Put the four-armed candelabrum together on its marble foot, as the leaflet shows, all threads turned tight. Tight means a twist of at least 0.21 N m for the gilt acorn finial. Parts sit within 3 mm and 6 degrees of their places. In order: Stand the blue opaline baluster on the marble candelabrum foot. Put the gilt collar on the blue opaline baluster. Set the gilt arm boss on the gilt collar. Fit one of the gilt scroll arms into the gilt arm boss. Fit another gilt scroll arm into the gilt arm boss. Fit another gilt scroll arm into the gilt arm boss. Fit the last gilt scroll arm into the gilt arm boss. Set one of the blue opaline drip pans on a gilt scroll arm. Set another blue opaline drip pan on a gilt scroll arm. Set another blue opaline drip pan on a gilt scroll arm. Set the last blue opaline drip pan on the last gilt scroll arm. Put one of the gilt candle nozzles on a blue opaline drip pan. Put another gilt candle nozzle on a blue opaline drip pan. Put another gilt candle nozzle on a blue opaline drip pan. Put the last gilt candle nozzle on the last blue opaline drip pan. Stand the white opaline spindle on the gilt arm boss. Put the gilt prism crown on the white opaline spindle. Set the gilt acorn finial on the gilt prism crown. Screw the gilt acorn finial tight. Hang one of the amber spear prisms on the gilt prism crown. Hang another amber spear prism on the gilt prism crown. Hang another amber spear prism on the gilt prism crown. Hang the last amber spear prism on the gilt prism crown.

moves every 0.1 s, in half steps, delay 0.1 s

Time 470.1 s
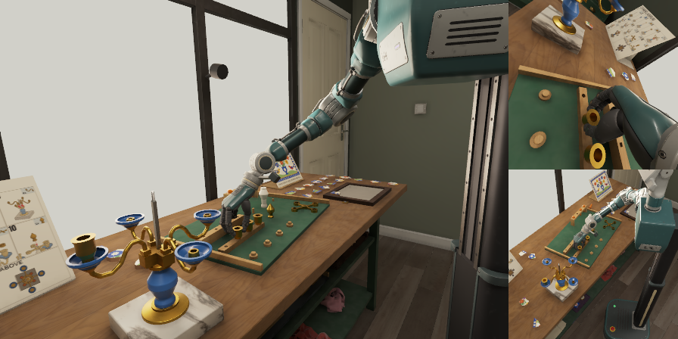C510 R485584455501600501412501452022t515529624i524566625m506565625r490540565l478539559e571494491

Rt501514496r500500497l501501497
Ri499493498m500492497r500500497l501501498
R501498497r500500497l500500498
Rr500500497l500500498
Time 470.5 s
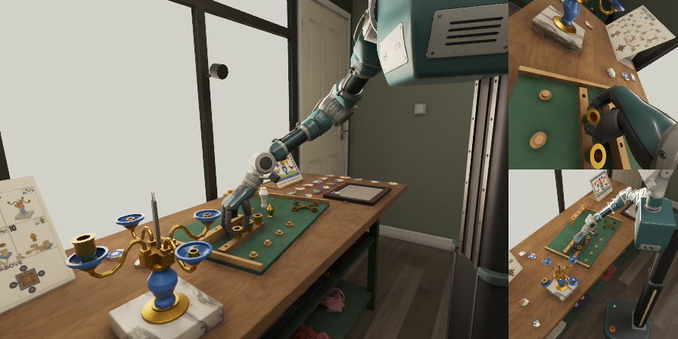C510 R485584455501600501412501452021t515530624i524566625m506565625r490540561l479540555e571494491

hold
R503486496r500501497l500501498
R503466496
R499440494500504500500
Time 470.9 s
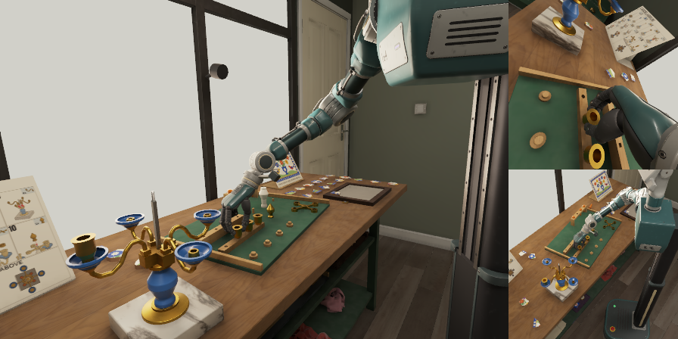C510 R485581454501600501412501452021t515530624i524565625m506565625r490541558l479541553e572493492

R494418489500512500500r499501499l500501498
R484408479500520500500
R475408466500526500500
R467414450498528501500r500502499
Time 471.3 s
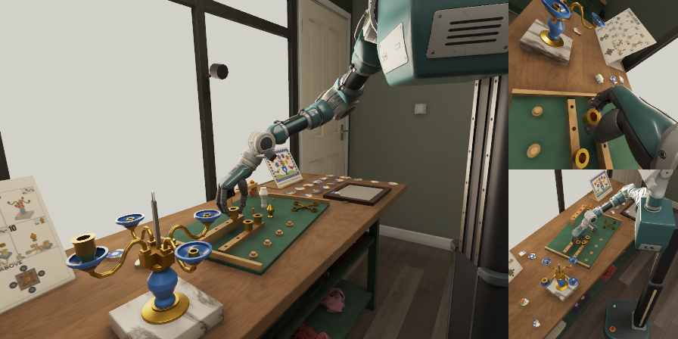C510 R482563451501600501407501464021t515530624i524565625m506565625r490541557l478542551e574490494

R462424436498530501500e466524482
R461434426499530498500
R465442417499530498500
R473448410498530501500
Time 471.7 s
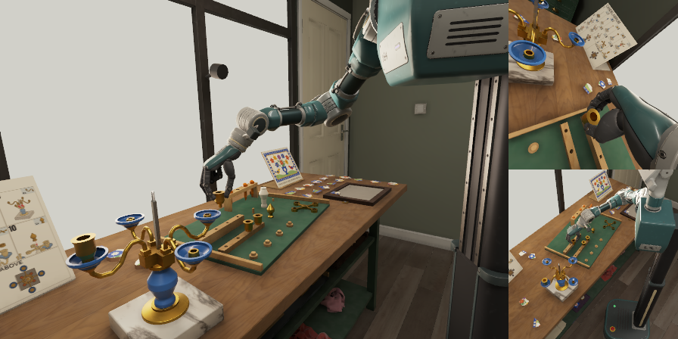C510 R473548436501600499401501485021t515530624i524565625m506565625r490543556l478542551e564497488

R482454406499530503500
R490460404500530500500
R497464400500528500500
R508470399500528500500
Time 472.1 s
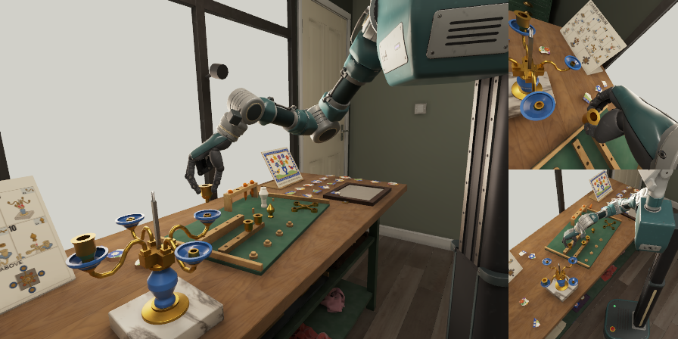C510 R470539415500600499400500507021t515530624i524565625m506565625r490543556l478542551e550509473

R520478399500528500500e449538416
R525490410500522500500e462530427
R524502433
R516510462500504500500
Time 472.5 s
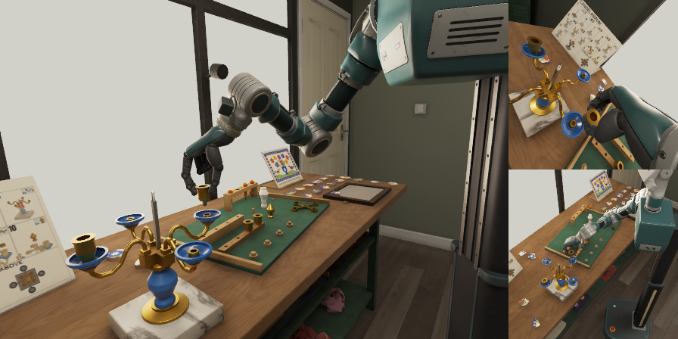C510 R473537397499600499403499523021t515530624i524565625m506565625r490543556l478542551e542516457

R508506485
hold
hold
R503500496
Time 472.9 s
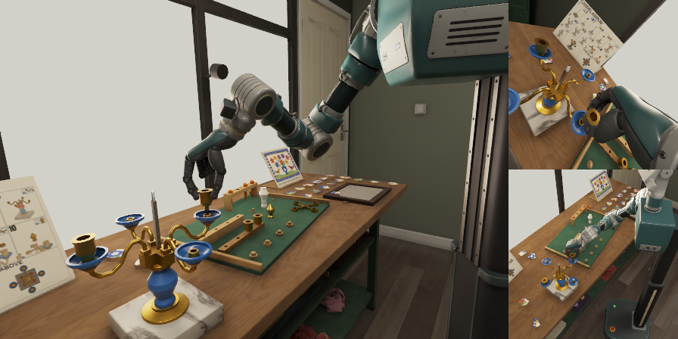C510 R474538395499600498403499524021t515530624i524565625m506565625r490543556l478542551e542517456

R504502498501500502500
R505508497501500506500
R506514499501500506500
R505516497502500504500
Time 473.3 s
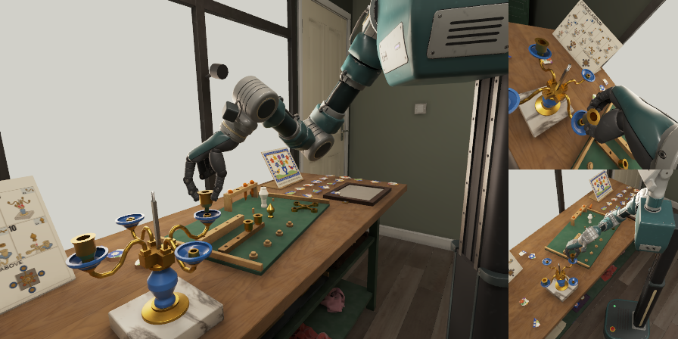C510 R474539395496600499403496524021t515530624i524565625m506565625r490543556l478542551e544517457

R503518496
R501518497501500502500
R501514497
hold
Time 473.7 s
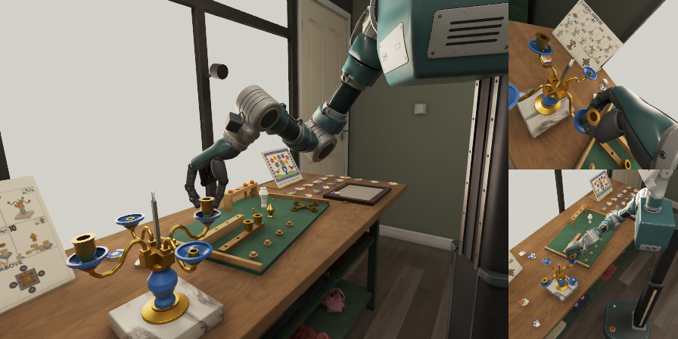C510 R474543395495600500403495524021t515530624i524565625m506565625r490543556l478542551e545518457

hold
hold
Rt501506499i499496499m500496499
Rt499500500i500499500m500499500
Rt500499500i500501500m500501500
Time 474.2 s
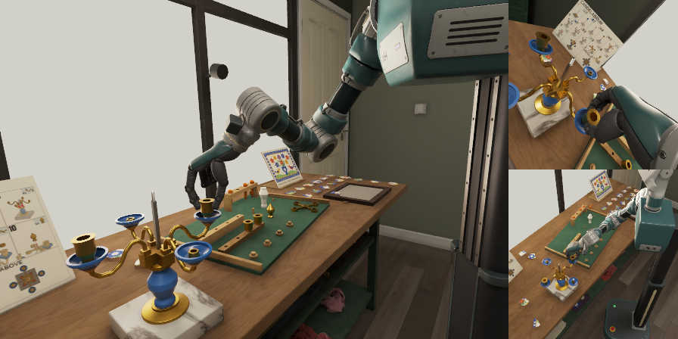C510 R474543395495600499403495524022t515528624i524566625m506566626r490543556l478542551e545518457

Rt500499500i500502500m500502500
Rt500499500i500503500m500503500
Rt500498500i500503500m500503500
Rt500493500i500507500m500507500r500499504l500499503
Rt500493500i500505500
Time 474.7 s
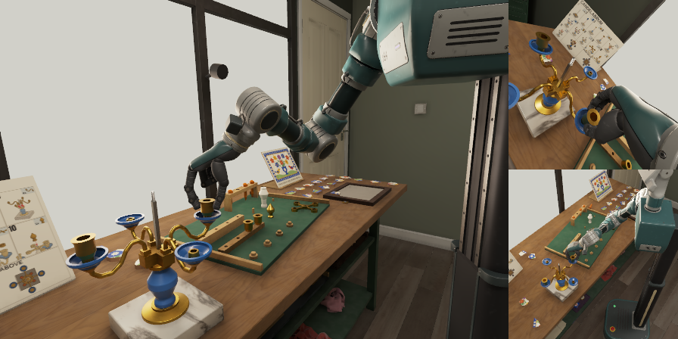C510 R474543395495600499403495523028t515526624i524569625m506569626r490543556l478542551e545518457

R502500499r500498506l501498506
Ri500501500r500500504l500499503
Rr500501503l500500503
Rr500500502l500500502
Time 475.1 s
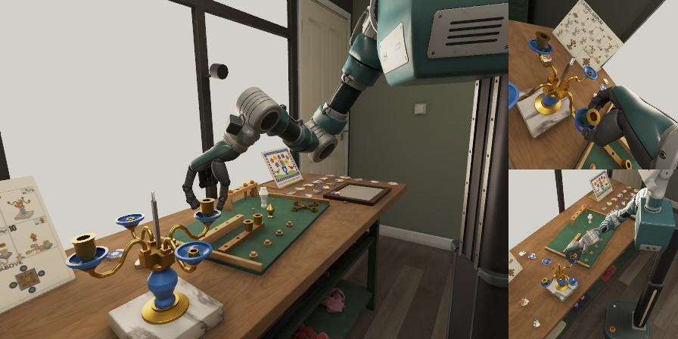C510 R474543395495600499403495523039t515520624i524574625m507575626r490541563l478540556e545518457

Rt500499500
Rr500499501l501500501
Rr500499501l501500501
Rr500499501
Rr500499501l500499501
R504488503t500499500i500501500m500501500r500500501
R506468511
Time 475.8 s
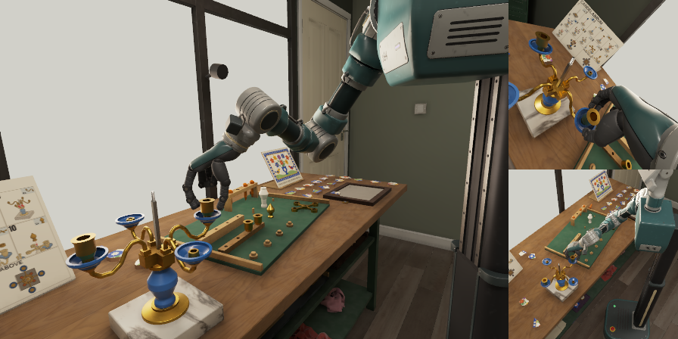C510 R475543395495600500403495523040t515519624i524574625m507575626r490540565l479539559e545518457

R510468536
R518488569e533476564
R524510593501502497500e554470582
R526524601e566466583
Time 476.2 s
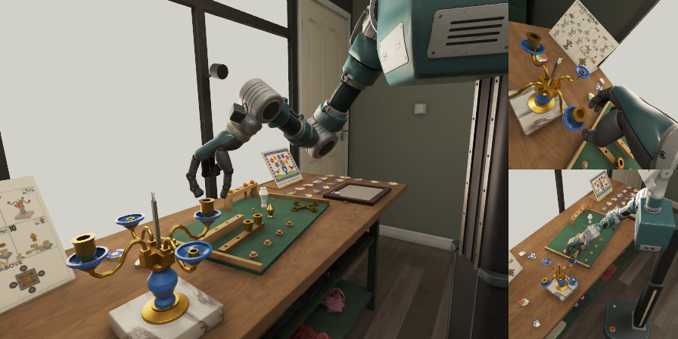C510 R477539406495600500403495524042t515519624i524575625m507576626r490540566l479539559e552513468

R526530597501502497500e571462576
R524534593e570458569
R523538592501502497500e569452563
R523542592e566448558
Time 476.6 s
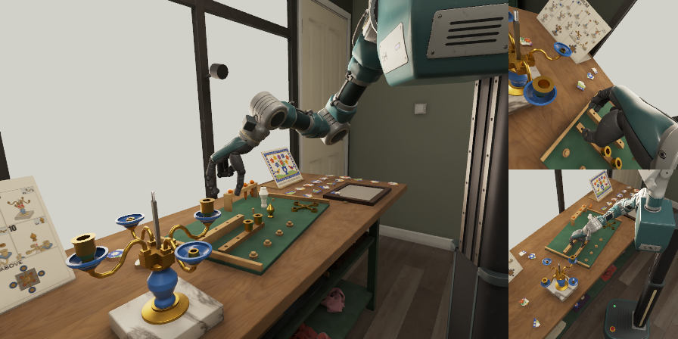C510 R483546428497600500403498525042t515519624i524575625m507576626r490540566l479539559e567505483

R523542592
R523544592501502497500
R523546592
R523552587501502497500
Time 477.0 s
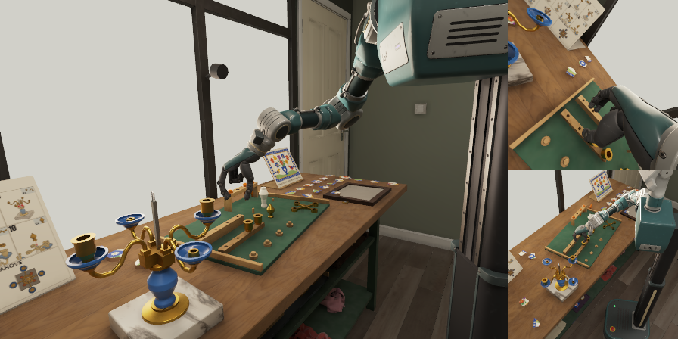C510 R488556448499600500403499526042t515519624i524575625m507576626r490540566l479539559e579494492

R521558579
R519568571502502499500
R514570553
R508562528
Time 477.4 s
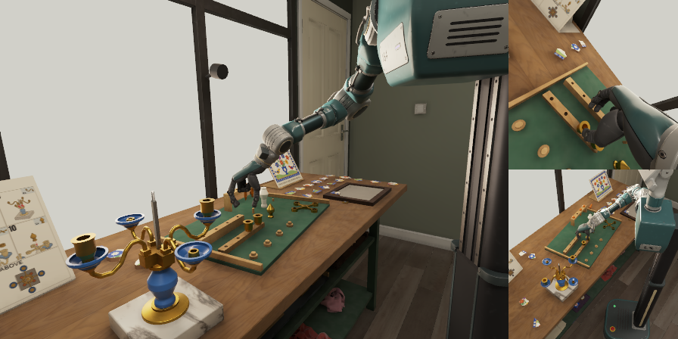C510 R493569465501600501404501527042t515519624i524575625m507576626r490540566l479539559e584490494

R504542507
R504520500502500499500
hold
R501498497
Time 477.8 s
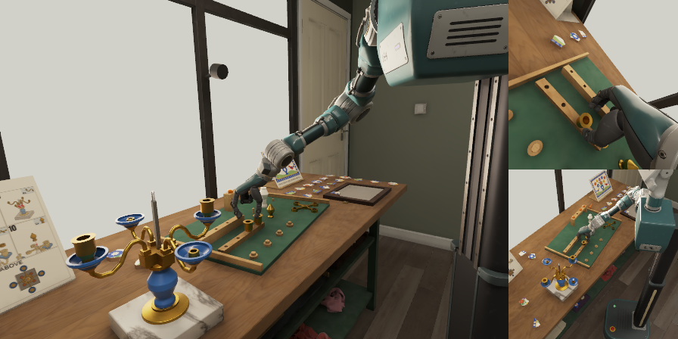C510 R493577468501600501404501527042t515519624i524575625m507576626r490540566l479539559e585493493

hold
R501506497
R499522498498500501500e494506497
R499532498
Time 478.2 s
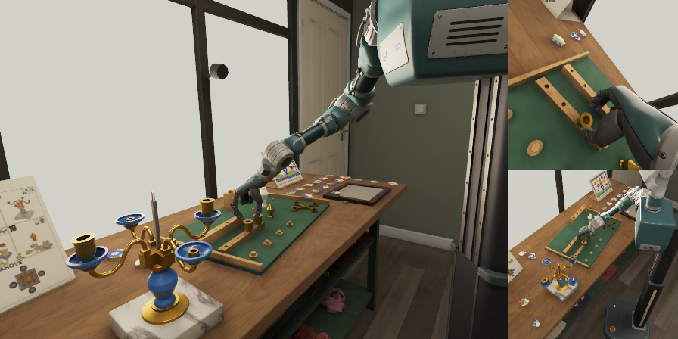C510 R493579468501600500404501527042t515519624i524575625m507576626r490540566l479539559e584494492

R499530498
R503524496
hold
hold
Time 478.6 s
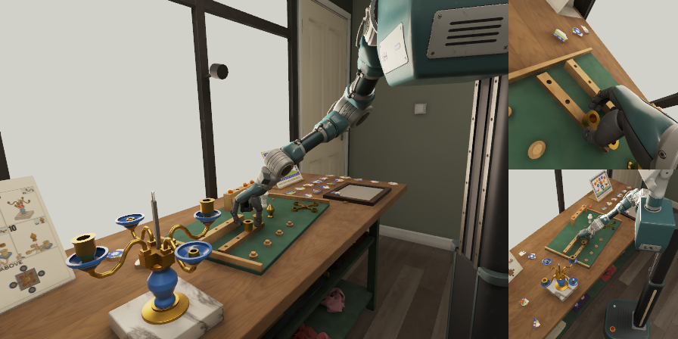C510 R493584468501600500404501527042t515519624i524575625m507576626r490540566l479539559e583497490

R502498499
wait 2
Rt500503500i500497500m500496500
Rt500509500i500492500m500491500
Rt500512500i500488500m500487500
Rt500511500i500489500m500492500
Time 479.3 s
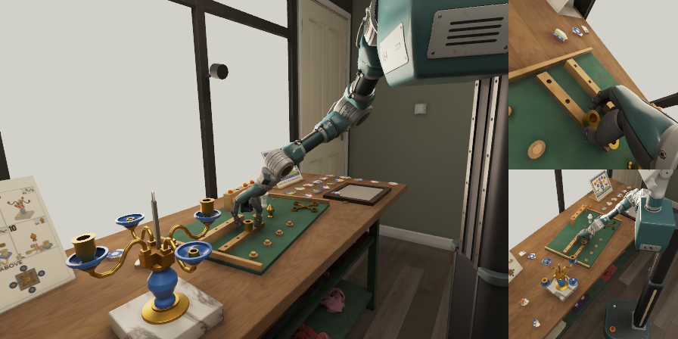C510 R493584468501600500404501527030t515524624i524570625m507569626r490540566l479539559e583497490

Rt500504500i500494500m500494499
Rt501503499i499499499m500497498
Rt501509497i499497498m499494497r500500498l500501499
Rt502515496i499495498m499493497r500500497l501500497
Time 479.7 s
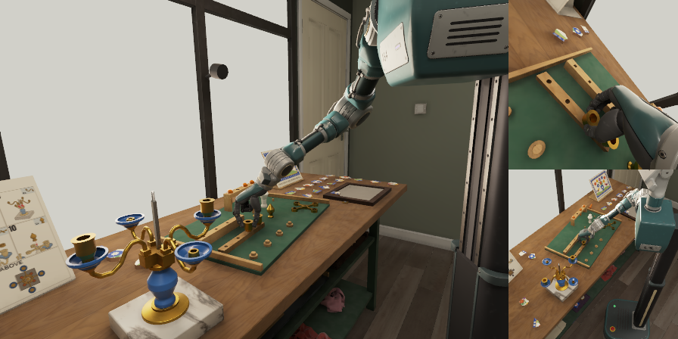C510 R493584468501600500404501527023t515527625i524564625m507565626r490540566l479539559e583497490

Ri499494498r500500497l501501497
Rt501514496i499493498m500492497r500500497
Rr500500497l501500498
Rr500500497l500500498
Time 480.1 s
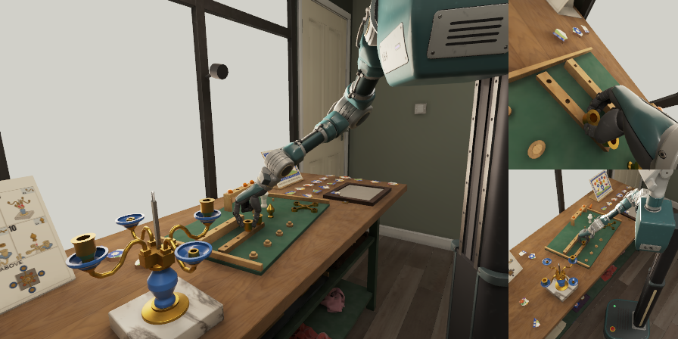C510 R493584468501600500404501527021t515529624i524564625m506564625r490540562l479540556e583497490

hold
R501494497r500501497l500500498
R501476497
R502452495t500514496r500501498l500501498
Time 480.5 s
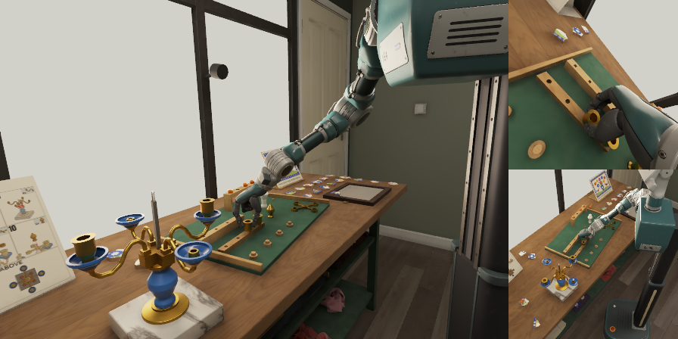C510 R493583468501600500404501527021t515529624i524564625m506564625r490541559l479540554e584496491

R506432477500498500500
R510422454500496500500r499501498l500501499
R513424430500494500500
R514434414500494500500
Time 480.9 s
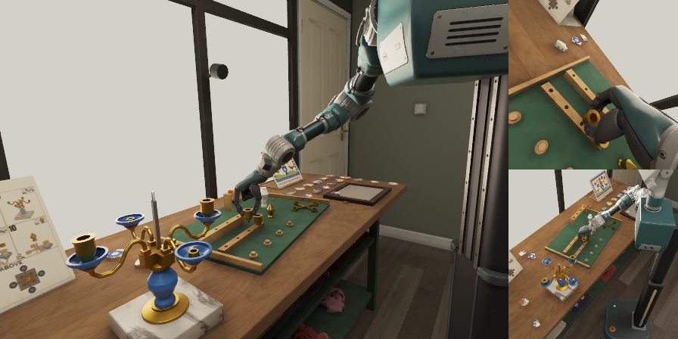C510 R494569461501600500403500526021t515529624i524564625m506564625r490542557l478541552e585490494

R511444404501492502500r500501499l500501499
R507450401501492502500e478528484
R504452401502492499500
R503454402502492499500
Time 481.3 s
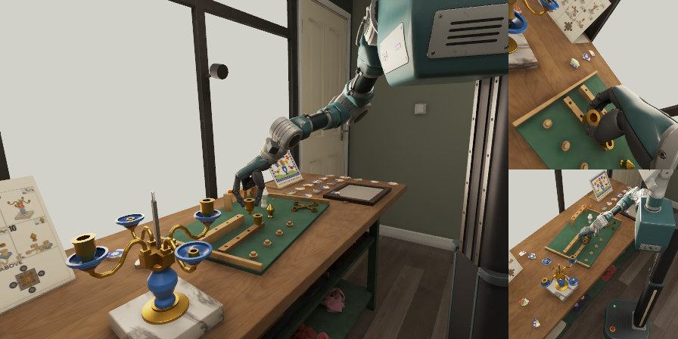C510 R496557441500600501402499520021t515529624i524564625m506564625r490543556l478542551e580497490

R499456399500492500500
R498458397500492500500
R495458396500492500500
R492460398501492502500e435548437
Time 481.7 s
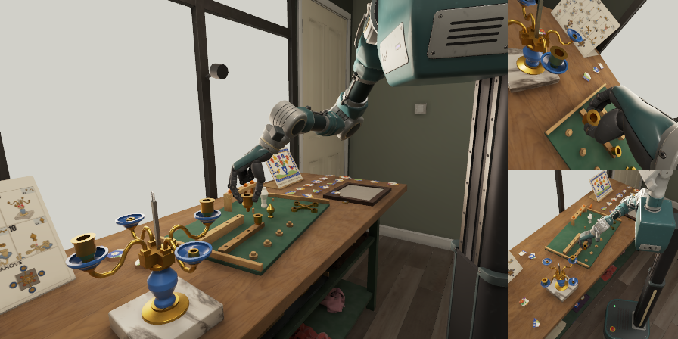C510 R495548420500600502401500514021t515529624i524564625m506564625r490543556l478542551e569510479

R489460397501492502500e428542432
R487462398500492500500
R483464398500490500500
R480466398500490500500
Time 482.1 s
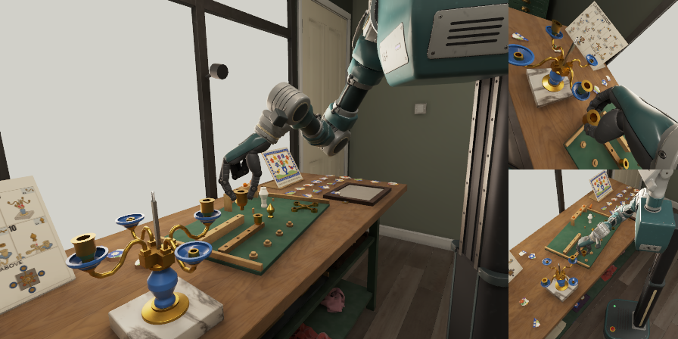C510 R491539398499600502400499508021t515529624i524564625m506564625r490543556l478542551e553518462

R477468397500492500500
R475472396501492502500e429504408
R471478398501492502500e436496412
R468484400501492502500e445492412
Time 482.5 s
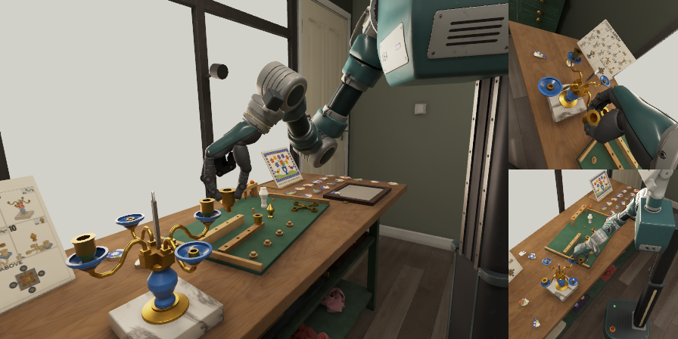C510 R485533377498600503400498502021t515529624i524564625m506564625r490543556l478542551e538520442

R465496399500494500500e455490415
R464510406500494500500e465488424
R471526432
R484536461
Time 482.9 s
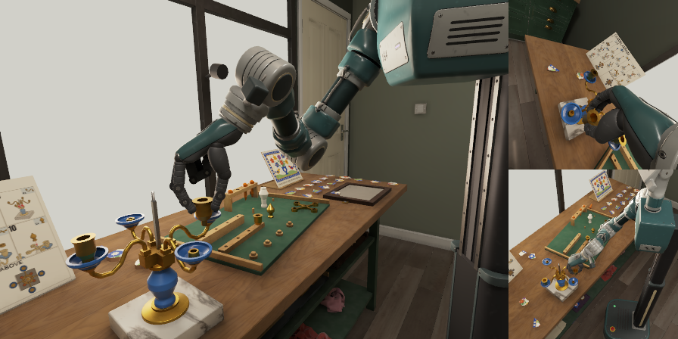C510 R477533356498600503400498497021t515529624i524564625m506564625r490543556l478542551e530518426

R494526485
hold
hold
hold
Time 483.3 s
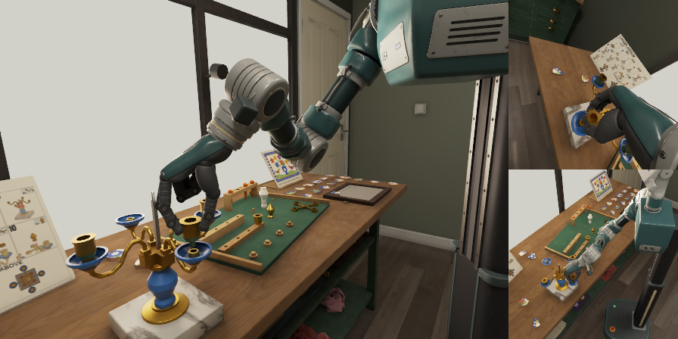C510 R475538353498600503400498497021t515529624i524564625m506564625r490543556l478542551e530519425

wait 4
R502500499
hold
hold
R503506501501500502500
R503510501
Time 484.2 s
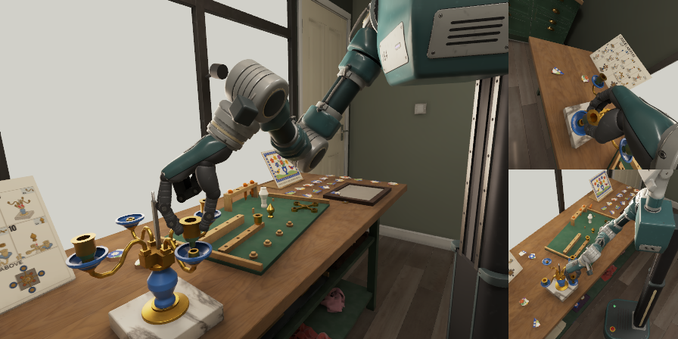C510 R475538353498600503400498497021t515529624i524564625m506564625r490543556l478542551e531519425

R503514501
R502516499
R502518499502500499500
R502516499
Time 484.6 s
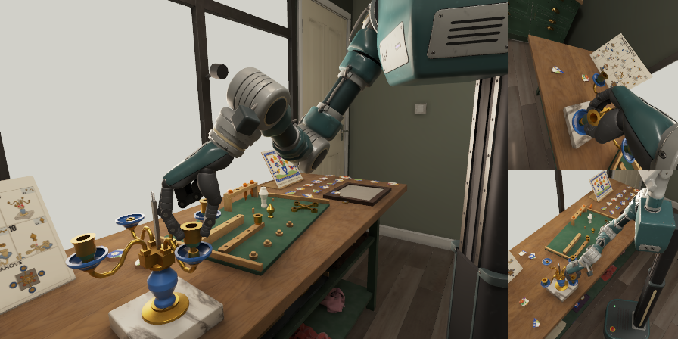C510 R475541354497600503400498497021t515529624i524564625m506564625r490543556l478542551e532520426

R503508496
hold
R502500499
hold
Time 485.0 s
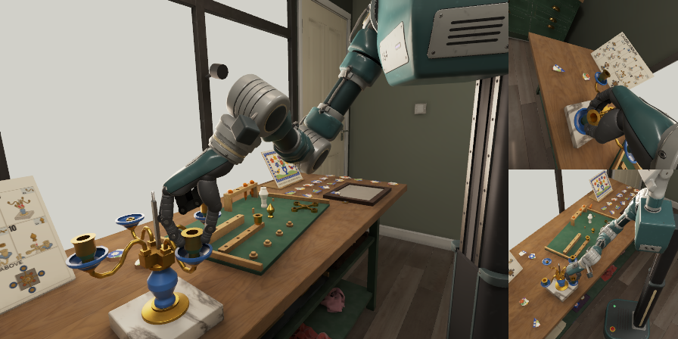C510 R475543354498600504400498497020t515529624i524564625m506564625r490543556l478542551e532520426

Rt499510497i499495499m500494498
Rt500504499i500498499m500498499
Rt501500500i500501500m500501500
Rt501499500i500502500m500501500
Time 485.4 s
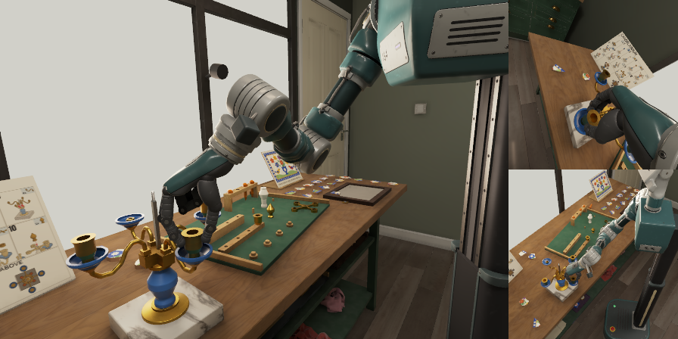C510 R475543354498600504400498497022t514528624i524564625m506565625r490543556l478542551e532520426

Rt500499500i500502500m500502500
Rt500498500i500502500m500502500
Rt500495500i500505500m500506500r500499502l500499501
Rt500493500i500507500m500507500r500497503l500500503
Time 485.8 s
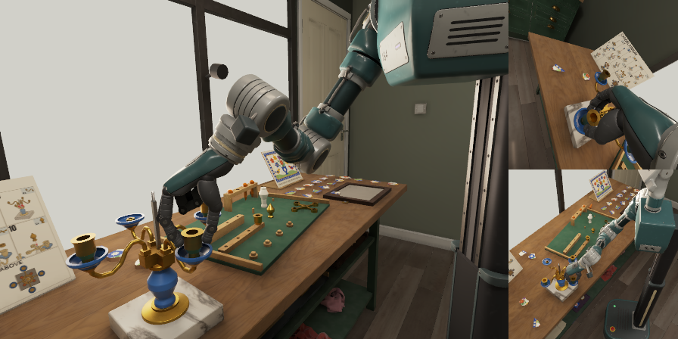C510 R475543354498600504400498497029t515525624i524568625m506569626r490542556l478542551e532520426

Ri500506500r500499506l500499504
Rr500499504l501497504
Rl501498505
Rr500500502
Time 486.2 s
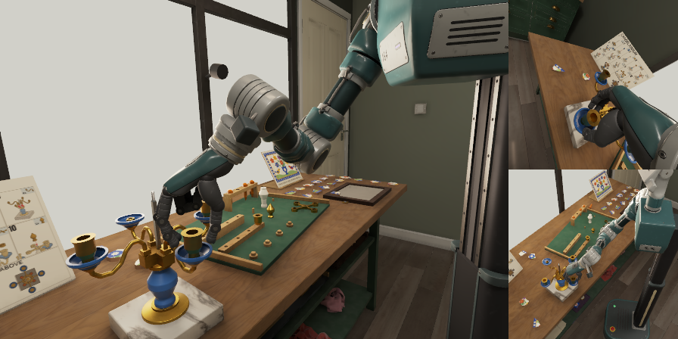C510 R475543354498600504400498497040t515519624i524574625m506574626r490540561l478539557e532520426

Ri499501500r500500502
Rr500500502l500500502
Rr500500502
Rr500500502
Rr500500502
R502496499t500499500i500501500m500501499l501500500
R502474504
